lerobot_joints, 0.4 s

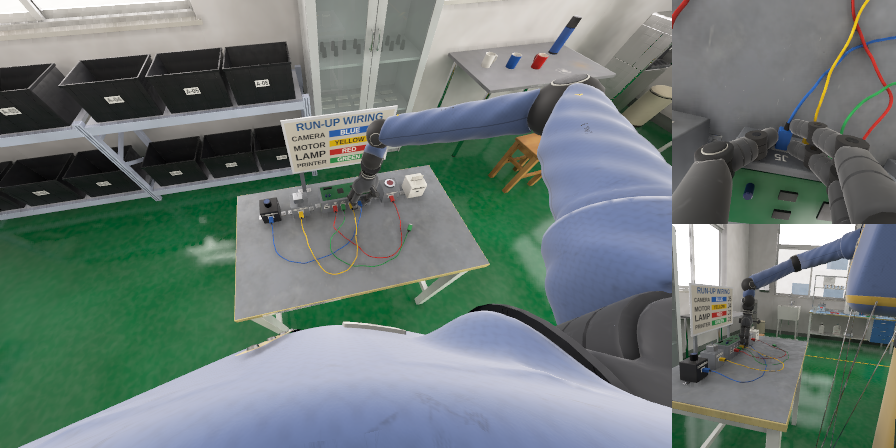R joints 82 36 -112 96 -61 -8 40, 739 -177 61, 1 7 -100, -33 94 7, 13, tips 0 -19 176, 15 17 178, -15 16 178. Torso joints 879. Camera 127 -13 880, 53 -4 -85, -9 -100 0
{"j1.pos": 82.5, "j2.pos": 35.7, "j3.pos": -111.8, "j4.pos": 96.4, "j5.pos": -60.6, "j6.pos": -7.6, "j7.pos": 40.3, "grip.pos": 8, "thumb_x.pos": 0.0, "thumb_y.pos": -19.0, "thumb_z.pos": 176.4, "index_x.pos": 15.2, "index_y.pos": 16.7, "index_z.pos": 177.9, "middle_x.pos": -15.2, "middle_y.pos": 15.6, "middle_z.pos": 177.5, "t1.pos": 878.8}

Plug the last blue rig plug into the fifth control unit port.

{"j1.pos": 82.5, "j2.pos": 35.6, "j3.pos": -111.8, "j4.pos": 96.4, "j5.pos": -60.6, "j6.pos": -7.6, "j7.pos": 40.4, "grip.pos": 13, "thumb_x.pos": 0.0, "thumb_y.pos": -21.4, "thumb_z.pos": 176.4, "index_x.pos": 15.2, "index_y.pos": 21.1, "index_z.pos": 178.0, "middle_x.pos": -15.2, "middle_y.pos": 22.6, "middle_z.pos": 178.4, "t1.pos": 878.8}
